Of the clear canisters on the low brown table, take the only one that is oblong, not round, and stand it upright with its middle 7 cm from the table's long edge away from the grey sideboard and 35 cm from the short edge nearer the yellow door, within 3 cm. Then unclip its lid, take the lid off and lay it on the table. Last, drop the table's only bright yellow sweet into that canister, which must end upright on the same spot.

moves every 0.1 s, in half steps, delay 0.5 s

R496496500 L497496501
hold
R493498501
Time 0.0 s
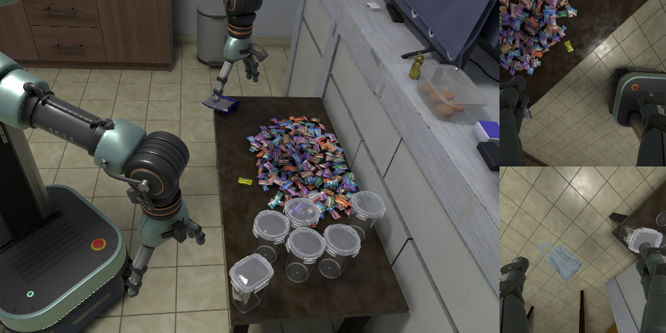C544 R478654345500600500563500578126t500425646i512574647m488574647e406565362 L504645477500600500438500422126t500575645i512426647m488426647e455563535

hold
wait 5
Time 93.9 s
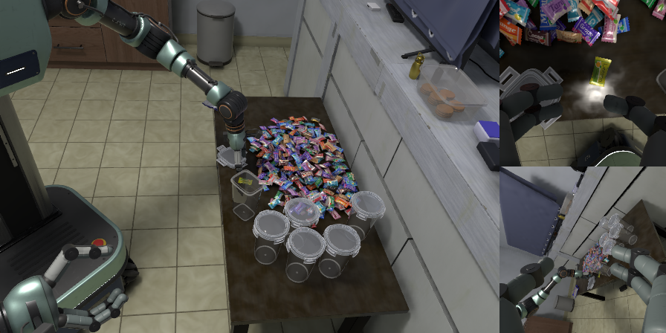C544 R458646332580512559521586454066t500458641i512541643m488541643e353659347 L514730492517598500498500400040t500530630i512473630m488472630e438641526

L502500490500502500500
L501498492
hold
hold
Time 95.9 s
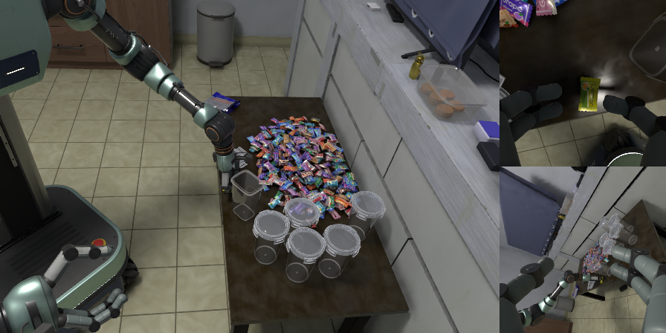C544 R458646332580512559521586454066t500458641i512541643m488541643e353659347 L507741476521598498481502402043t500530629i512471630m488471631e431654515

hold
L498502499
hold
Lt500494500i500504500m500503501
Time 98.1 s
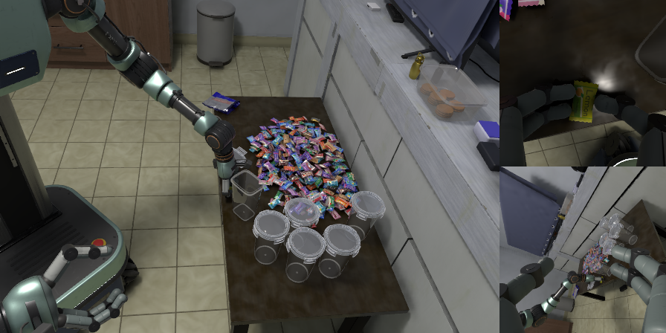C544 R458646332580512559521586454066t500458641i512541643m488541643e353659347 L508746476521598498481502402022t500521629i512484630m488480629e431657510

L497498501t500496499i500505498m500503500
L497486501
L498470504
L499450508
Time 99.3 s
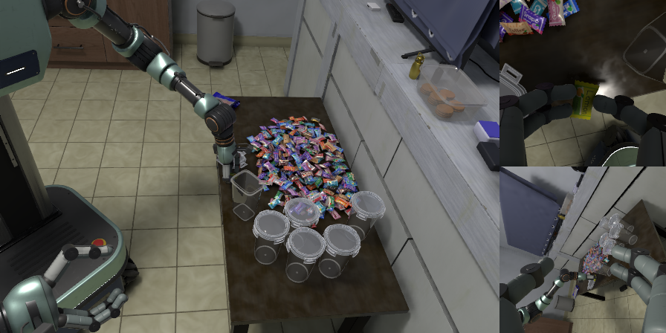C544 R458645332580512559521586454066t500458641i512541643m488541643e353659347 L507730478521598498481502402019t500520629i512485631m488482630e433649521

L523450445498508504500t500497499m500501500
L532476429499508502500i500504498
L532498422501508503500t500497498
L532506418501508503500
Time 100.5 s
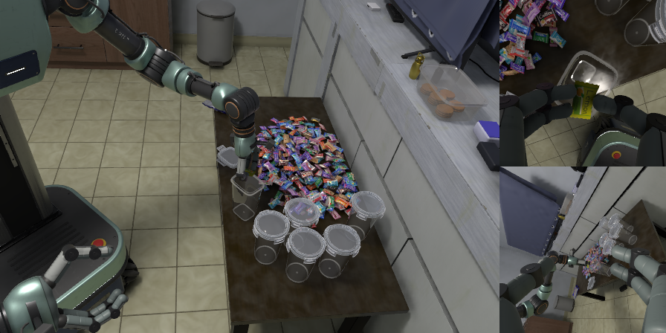C544 R458646332580512559521586454066t500458641i512541643m488541643e353659347 L518704452516599495469500405019t500519630i512485631m488482630e446652505

Lt500499500i500501500m500501500
L500498500500502500500t500501500i500499500m500499500
Lt500502500i500498500m500498500
L498498499t500504500i500496500m500496500
Lt500508500i500489500m500491500
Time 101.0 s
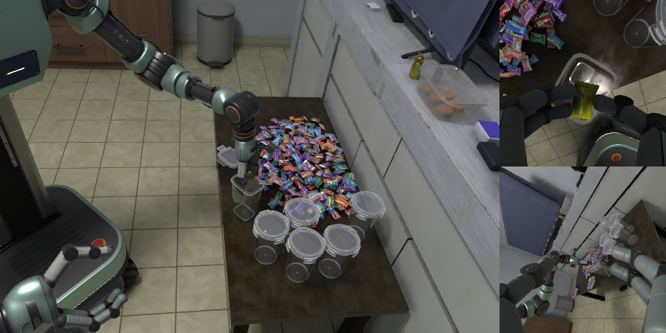C544 R458646332580512559521586454066t500458641i512541643m488541643e353659347 L519705452516599495469500405019t500520630i512485631m488482630e446653503

Lt500508501i500488500
Lt500506500
Lm500497501
Lt500501499
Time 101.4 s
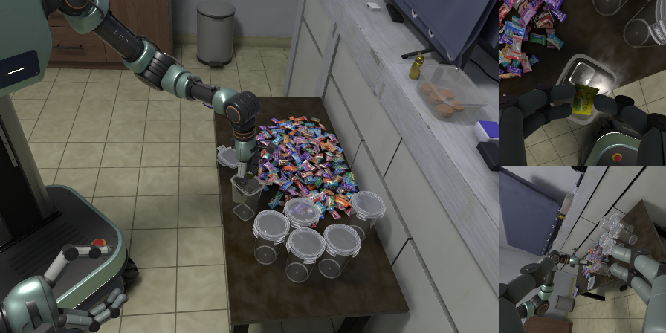C544 R458646332580512559521586454066t500458641i512541643m488541643e353659347 L519705452516599495468500405021t500521630i512484631m488481630e446653503

hold
hold
hold
hold
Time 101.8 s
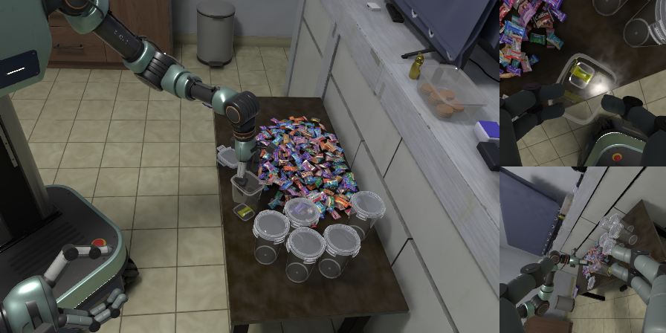C544 R458646332580512559521586454066t500458641i512541643m488541643e353659347 L519705451516599495468500405038t500528630i512473631m488473630e446653503

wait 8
L497494501
L497474501
L496452500499500497500
L477438497498500495500
L450444496497500492500
L423458492496500488500
L405472489495500485500
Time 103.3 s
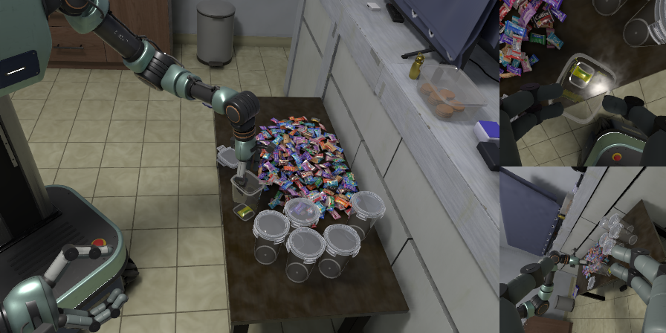C544 R458646332580512559521586454066t500458641i512541643m488541643e353659347 L518704452516599495468500405041t500530629i512472631m488472631e446653503

L401480489494500484500
L407482489494500484500
L421484491495500487500
L444488494497500492500
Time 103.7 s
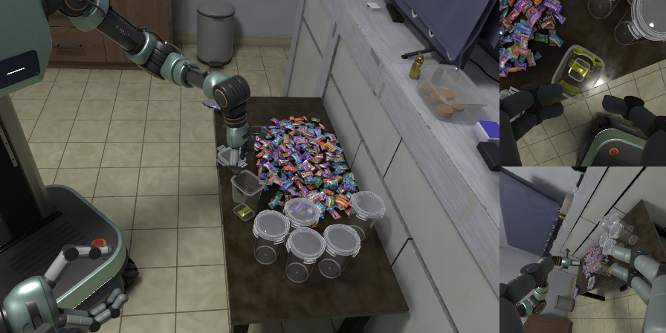C544 R458646332580512559521586454066t500458641i512541643m488541643e353659347 L512693451521597493468500405041t500530629i512472631m488472631e446649511

L471494497499500497500
hold
L498498499500500500500
hold
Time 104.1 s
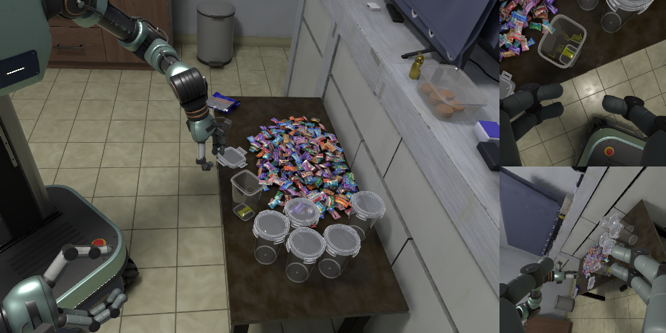C544 R458646332580512559521586454066t500458641i512541643m488541643e353659347 L491689449533594489468500405041t500530629i512472631m488472631e437645524

hold
hold
hold
hold
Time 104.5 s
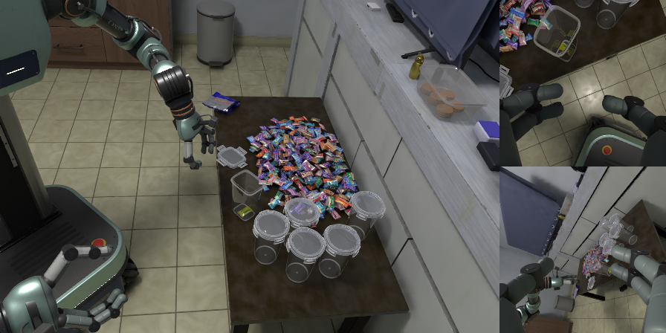C544 R458646332580512559521586454066t500458641i512541643m488541643e353659347 L486688448535593488468500405041t500530629i512472631m488472631e432645526

L499498502
hold
hold
hold
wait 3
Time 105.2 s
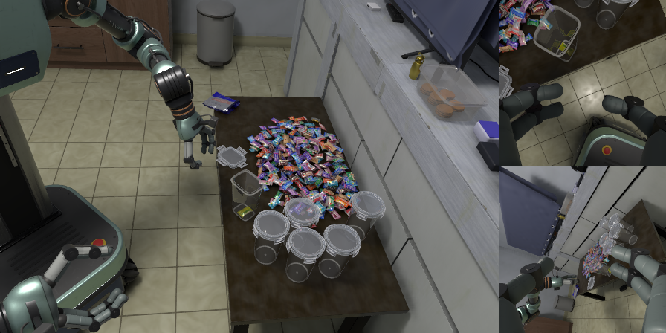C544 R458646332580512559521586454066t500458641i512541643m488541643e353659347 L486688448535593488468500405041t500530629i512472631m488472631e433645526

hold
hold
hold
hold
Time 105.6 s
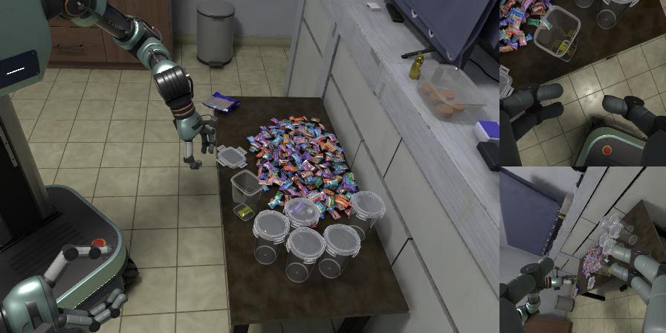C544 R458646332580512559521586454066t500458641i512541643m488541643e353659347 L486688448535593488468500405041t500530629i512472631m488472631e433645526

hold
hold
hold
hold
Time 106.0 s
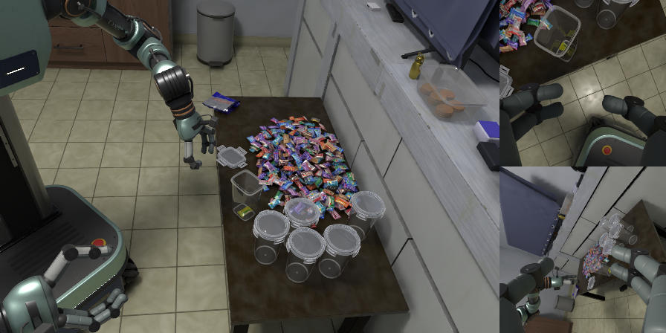C544 R458646332580512559521586454066t500458641i512541643m488541643e353659347 L486688448535593488468500405041t500530629i512472631m488472631e433645526

done
